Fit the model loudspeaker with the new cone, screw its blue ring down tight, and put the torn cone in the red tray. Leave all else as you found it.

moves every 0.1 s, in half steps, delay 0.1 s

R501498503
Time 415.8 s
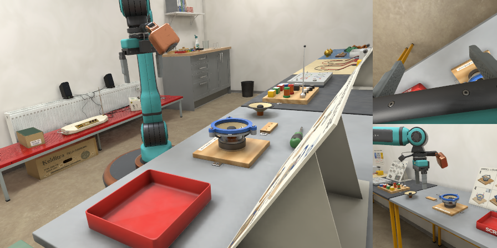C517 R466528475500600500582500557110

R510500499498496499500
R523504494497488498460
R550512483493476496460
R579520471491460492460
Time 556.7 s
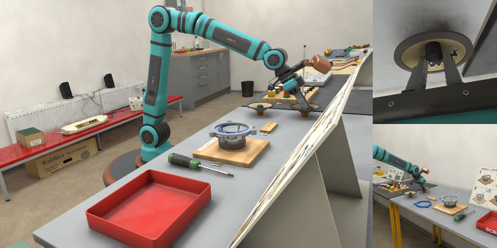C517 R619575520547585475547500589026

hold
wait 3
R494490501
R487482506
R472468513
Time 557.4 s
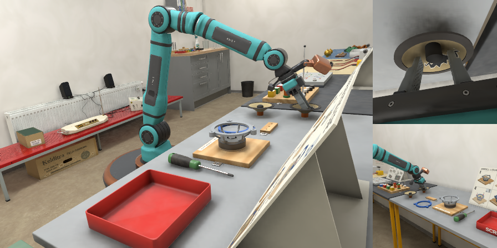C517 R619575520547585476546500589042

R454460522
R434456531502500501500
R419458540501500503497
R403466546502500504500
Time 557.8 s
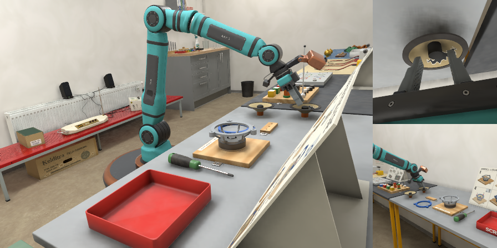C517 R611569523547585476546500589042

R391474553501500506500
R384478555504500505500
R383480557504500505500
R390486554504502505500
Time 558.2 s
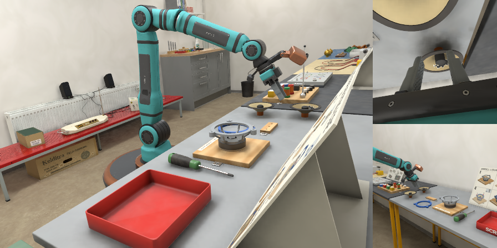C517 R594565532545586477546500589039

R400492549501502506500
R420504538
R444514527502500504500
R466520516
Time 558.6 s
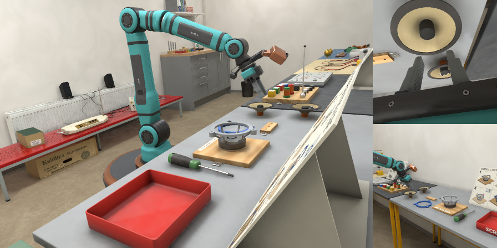C517 R578564540543588477547500588039

R486518507
R493512503
hold
hold
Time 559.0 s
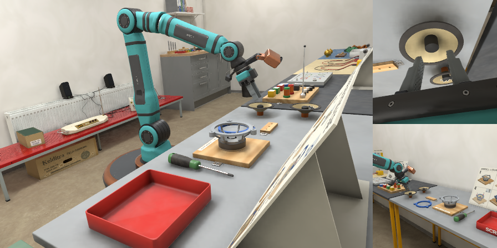C517 R575567541542588478547500588039

hold
R500502500
R502508497
R506518492
R508528488
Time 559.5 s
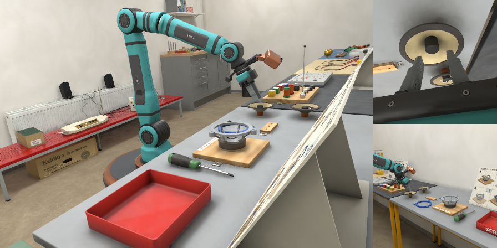C517 R575568541542588478547500588039

R509532489500502500500
R511530491
R509520494
R505514496
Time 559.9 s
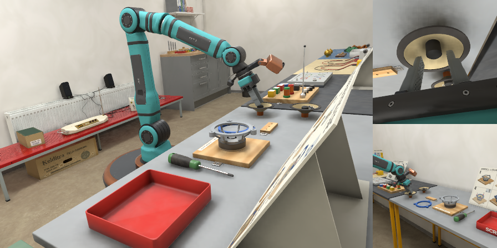C517 R577574539541588478548500588039

hold
hold
hold
R499496502498500499483
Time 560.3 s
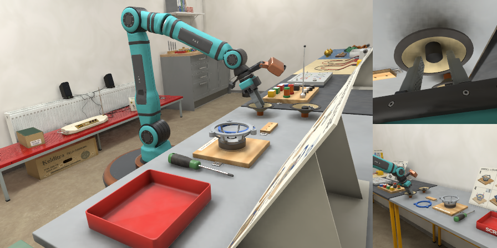C517 R578575538541588478548500588039

hold
hold
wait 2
R497494501500500500496
R497486501
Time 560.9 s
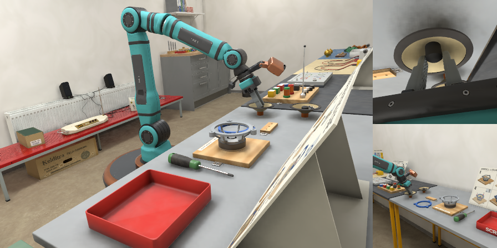C517 R578575539542588477548500588026

R497480501
R499478502
hold
R500492500
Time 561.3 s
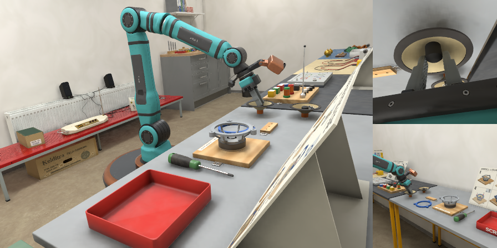C517 R578572539542588477548500588026

hold
hold
hold
R495488497
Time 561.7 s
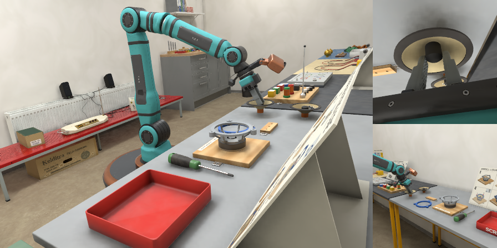C517 R578572538542588477548500588026

R492476490500502500500
R485460476500506500500
R478450457500510500500
R466448432500514500500
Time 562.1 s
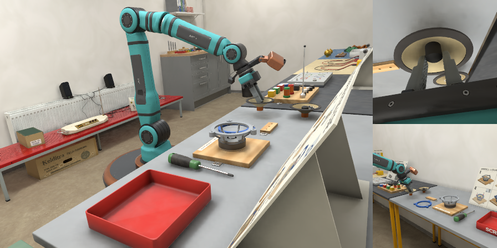C517 R576567535541588476550500587026

R456448411500516500500
R448454394499518502500
R442458385499518502500
R439462381499518502500
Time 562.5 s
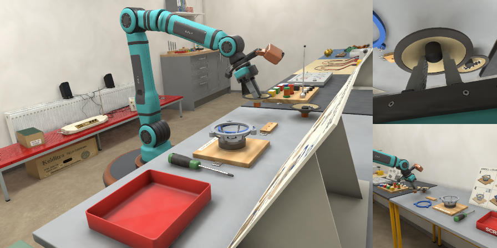C517 R569560519538588473558500582026

R441462379498520499500
R441462379497520501500
R441462379497520501500
R441462379497518501500
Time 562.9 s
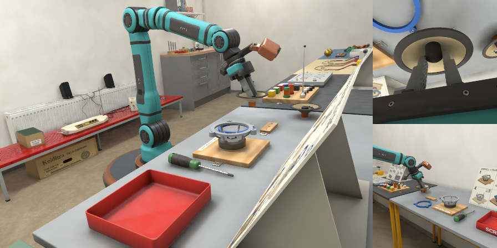C517 R559554499535588469566499575026

R441462379499518502500
R441464379499518502500
R441462379499520502500
R441462379497520501500
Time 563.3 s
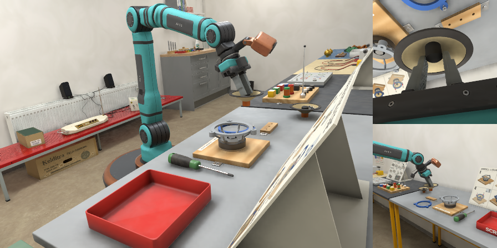C517 R549548479532588466574499568026

R441462379498520499500
R439464381497518501500
R440468384499518502500
R445482394499520502500
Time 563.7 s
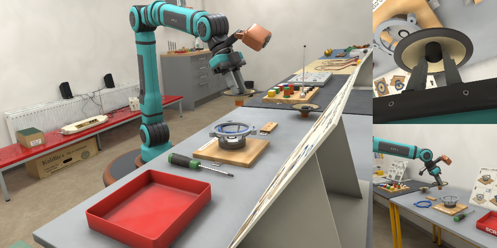C517 R540542459528588462580500559026

R455504408499520502500
R466534432498518499500
R476560453497516501500
R485580476498514499500
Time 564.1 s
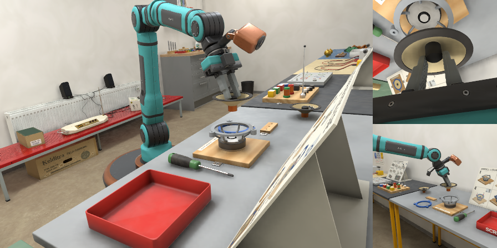C517 R533546446524588460586499550026

R492586490499512502500
R497572498
R499550502
R501526503500502500500
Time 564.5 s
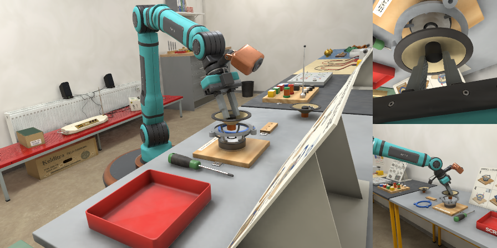C517 R532559444521588458589500546026

hold
hold
R499498502
hold
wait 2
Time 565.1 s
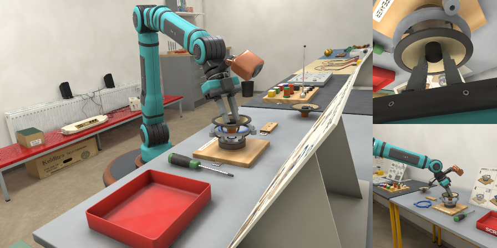C517 R532560445521588458589500545026

hold
R501498503
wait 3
R501498503
R501500503
R501504503
R501508503
R499510502
R499510502
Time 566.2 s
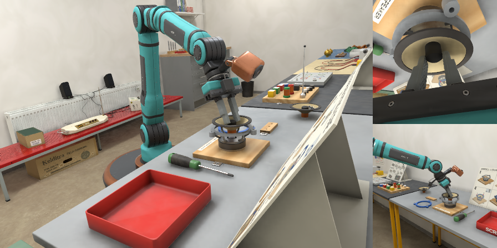C517 R532562445521588458589500545026

R499510502
R499510502
R501510503
R501510503
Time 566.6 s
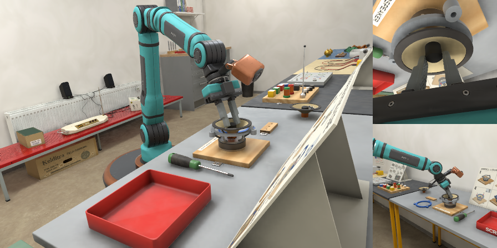C517 R532564445521588458589500545026

R501510503
R499508502
R499506502
hold
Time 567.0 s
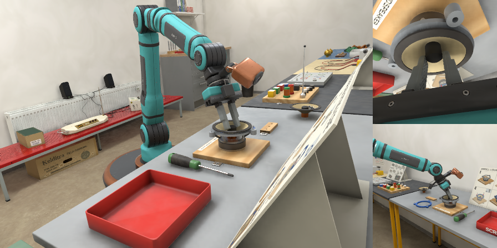C517 R532566445521588458589500545026

hold
R501498503500500500514
hold
hold
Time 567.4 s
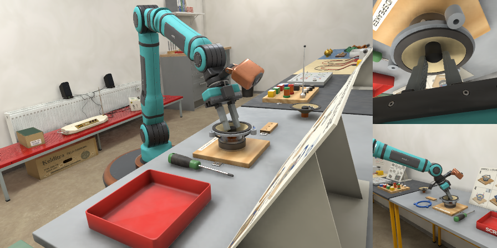C517 R532566445521588458589500545039

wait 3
R497490505
R494478508
R493456514
R491436521500498500500
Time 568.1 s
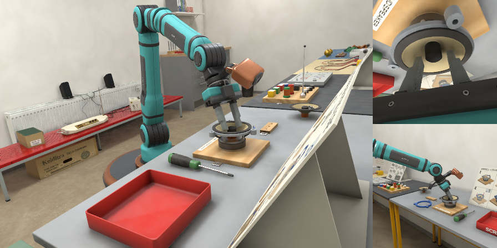C517 R532564446521588458589500545040

R494424527500496500500
R499424538500494500490
R506440552500492500500
R515464568500490500500
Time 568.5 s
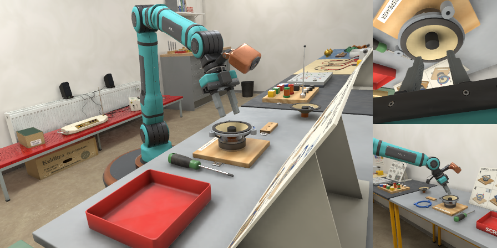C517 R531553450522588459588500547030

R523492589500490500500
R527516604500488500500
R531532616500488500500
R532540619500488500500
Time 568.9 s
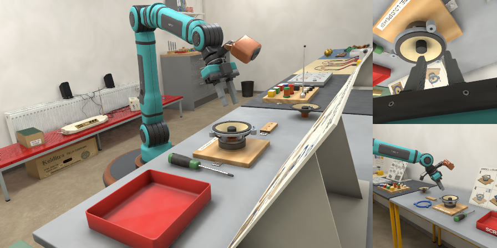C517 R535551462524588460586500552030

R534542623501490498500
R532542622501490498500
R531544624501490498500
R531544621500490500500
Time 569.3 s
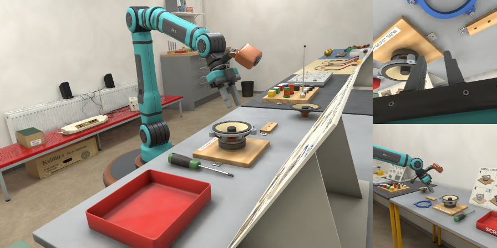C517 R541559484527588461582500558030

R531546616502490501500
R533546606502490501500
R530550585503490499500
R527550564
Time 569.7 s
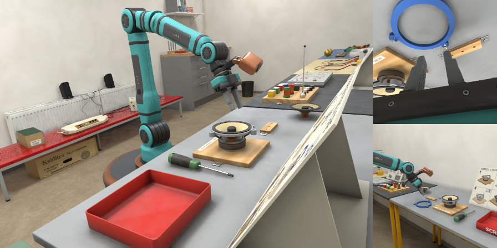C517 R546567503529588463578501562030

R521544538501496498500
R516534520
hold
hold
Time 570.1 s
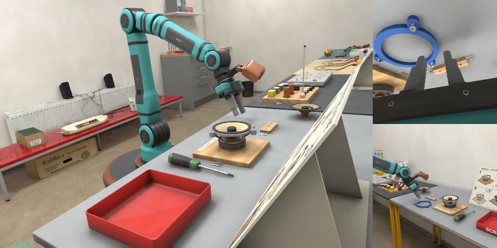C517 R550575509530588464577500564030

hold
hold
R500502500
R502510497
R506520492
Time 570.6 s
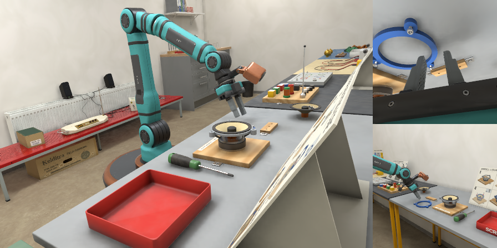C517 R551576509530588464577500564030

R509530487
R512532486
R510532488
R507522493
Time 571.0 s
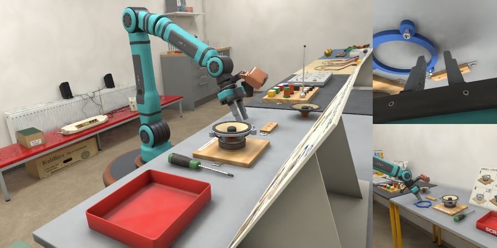C517 R552581507530588464577500564030

R503514495
hold
hold
hold
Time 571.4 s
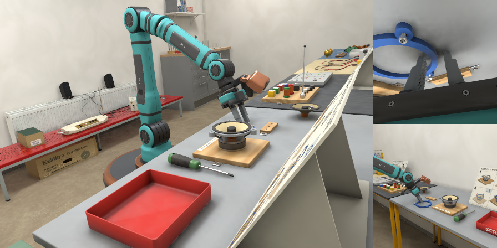C517 R553583506530588464577500564030

R499498502500498500470
hold
hold
hold
